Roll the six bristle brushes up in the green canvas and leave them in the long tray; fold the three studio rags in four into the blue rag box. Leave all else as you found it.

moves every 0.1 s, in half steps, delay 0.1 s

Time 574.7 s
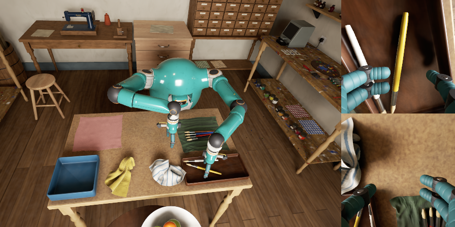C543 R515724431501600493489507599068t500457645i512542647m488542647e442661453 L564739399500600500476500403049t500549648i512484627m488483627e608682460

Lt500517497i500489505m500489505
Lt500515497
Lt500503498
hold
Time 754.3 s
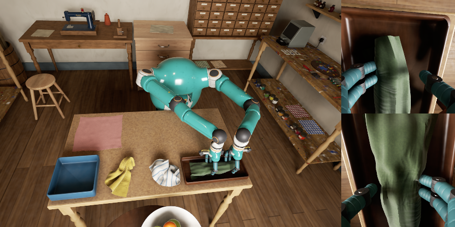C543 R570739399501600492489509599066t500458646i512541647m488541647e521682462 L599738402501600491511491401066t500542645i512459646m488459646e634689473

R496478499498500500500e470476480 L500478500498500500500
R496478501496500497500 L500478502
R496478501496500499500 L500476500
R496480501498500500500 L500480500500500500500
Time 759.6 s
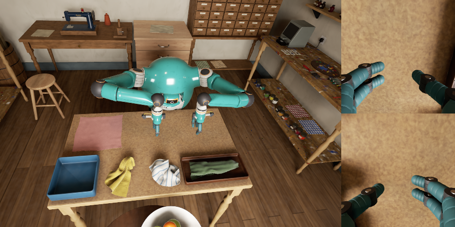C543 R493723448500600500489500599042t500470645i512529647m488529647e420659460 L553723455500600500511500401042t500530645i512471647m488471647e624680478

B493470501
B492469501
B491468500
B491466500
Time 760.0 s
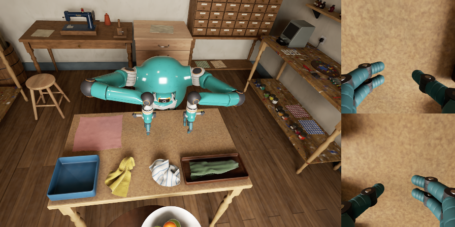C543 R480723450500600500489500599042t500470645i512529647m488529647e407659462 L539723456500600500511500401042t500530645i512471647m488471647e611680480

B491464500
B491463501
B491463501
B490462501
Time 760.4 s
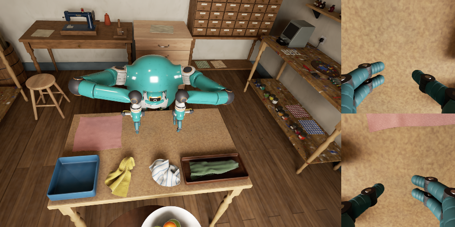C543 R464723452500600500489500599042t500470645i512529647m488529647e391659464 L523723459500600500512500401042t500530645i512471647m488471647e595680482

B489461500
B490460500
B490460500
B490459501
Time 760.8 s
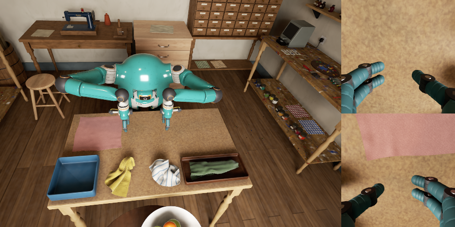C543 R444723454500600500488500599042t500470645i512529647m488529647e370659467 L504723461500600500512500401042t500530645i512471647m488471647e573680485

B489460501
B489460501
B490461500
B490461500
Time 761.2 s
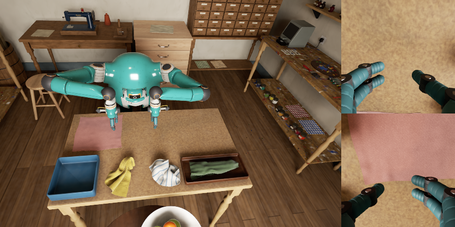C543 R429723457500600500488501599042t500470645i512529647m488529647e357659468 L488723464500600500512500401042t500530645i512471647m488471647e560680487

B490461501
B490462501
B491464501
B491465500
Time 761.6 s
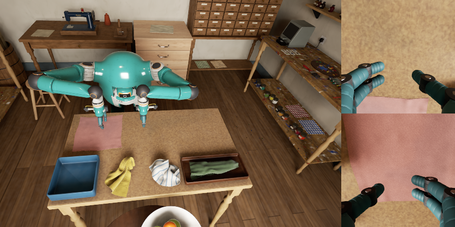C543 R410723459500600500488501599042t500470645i512529647m488529647e336659471 L469723466500600500512500401042t500530645i512471647m488471647e539680490

B491466500
B492467500
B492469501
B493471501
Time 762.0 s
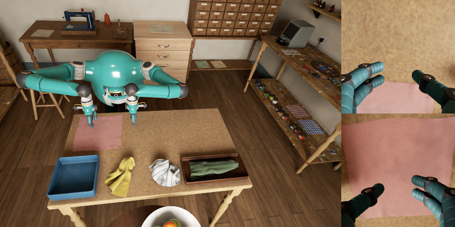C543 R395723461501600500488500599042t500470645i512529647m488529647e321659473 L455723468500600500512500401042t500530645i512471647m488471647e525680492

B493473500
B493475500
B494477500
B495479501
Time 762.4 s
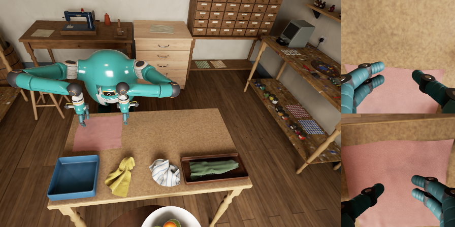C543 R385723462500600500488500599042t500470645i512529647m488529647e312659474 L445723469500600500512500401042t500530645i512471647m488471647e516680493

B495481500
B496483500
B496486500
B497489500
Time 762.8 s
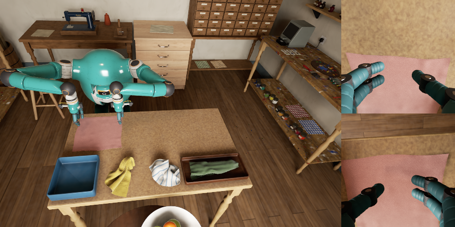C543 R377723463501600500488501599042t500470645i512529647m488529647e304659475 L437723470500600500512500401042t500530645i512471647m488471647e507680494

B498492500
B499494500
hold
hold
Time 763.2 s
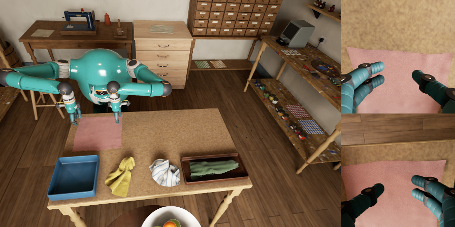C543 R374723463500600500488500599042t500470645i512529647m488529647e300659475 L433723471500600500512500401042t500530645i512471647m488471647e503680495

hold
hold
R500492500e498504498 L500492500
R500478500498500500500e498504498 L500476500498500500500e497488504
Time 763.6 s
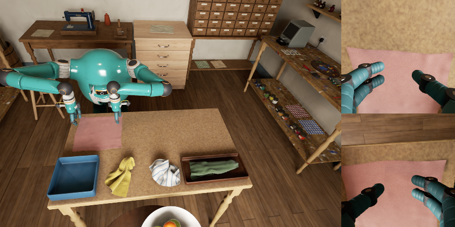C543 R374722463500600500488500599042t500470645i512529647m488529647e300660475 L434722471500600500512500401042t500530645i512471647m488471647e503679495

R500462500e498492500 L500460500e495476505
R500448500498500500500e499478504 L500450500498500500500e495462507
R500442500498500500500e501474506 L500442500e493454509
R500446500e501472508 L500446502e494454511
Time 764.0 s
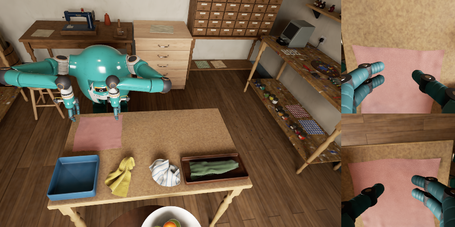C543 R374713463501600498488502599042t500470645i512529647m488529647e299657475 L434713470500600498512498401042t500530645i512471647m488471647e502674496

R500448500498500500500e503464510 L500448500498500500500e494450515
R500456500e502462514 L500458500e495452518
R500458500e502462516 L500458502e493450519
R500458502e503462519 L500458502e493452521
